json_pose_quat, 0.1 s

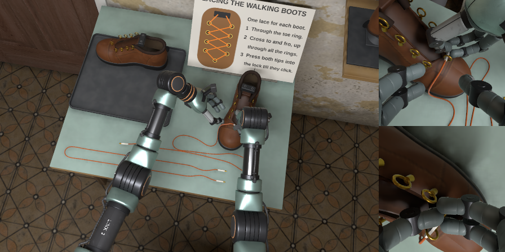R 727 -34 832, 24 11 -96, -72 -65 -25, 0, tips 0 -7 129, 12 3 129, -12 5 130. L 721 49 898, 9 -70 -71, -89 -37 25, 36, tips 0 27 146, 12 -26 147, -12 -26 146. Base. Camera 183 -17 2144, 35 11 -93, 33 -94 1
{"right": {"position": [0.727, -0.034, 0.832], "rotation": [0.100, -0.903, 0.409, -0.087], "gripper": 0.000, "thumb": [0.000, -0.007, 0.129], "index": [0.012, 0.003, 0.129], "middle": [-0.012, 0.005, 0.130]}, "left": {"position": [0.721, 0.049, 0.898], "rotation": [0.297, 0.794, -0.475, 0.235], "gripper": 0.036, "thumb": [0.000, 0.027, 0.146], "index": [0.012, -0.026, 0.147], "middle": [-0.012, -0.026, 0.146]}, "base": [0.000, 0.000, 0.000]}

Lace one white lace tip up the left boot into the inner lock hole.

{"right": {"position": [0.728, -0.034, 0.833], "thumb": [0.000, -0.005, 0.127], "middle": [-0.012, 0.002, 0.128]}, "base": [0.000, 0.000, -0.001]}
